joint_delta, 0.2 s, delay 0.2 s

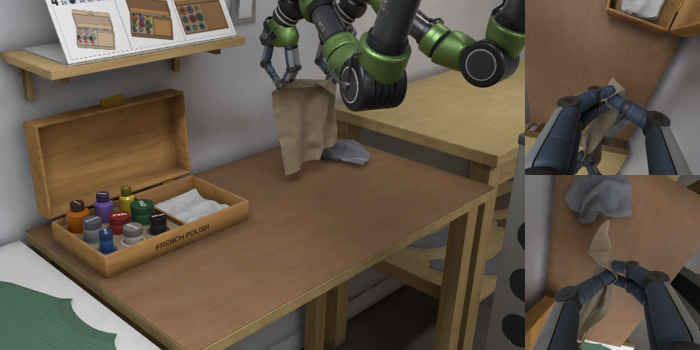R joints -10 14 104 13 -79 162, 584 -109 1090, 0 0 -100, -87 -50 0, 0, tips 0 -5 142, 12 6 144, -12 6 144. L joints -21 17 102 -22 -85 -150, 586 75 1107, 0 0 -100, 97 25 0, 0, tips 0 4 142, 12 -5 144, -12 -6 144. Torso joints 802. Base. Camera -584 1125 1527, 70 -60 -39, -65 -76 1

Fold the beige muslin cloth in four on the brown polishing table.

Rt500521486i500482491m500482491 Lt500480488i500517491m500518491 B500500500
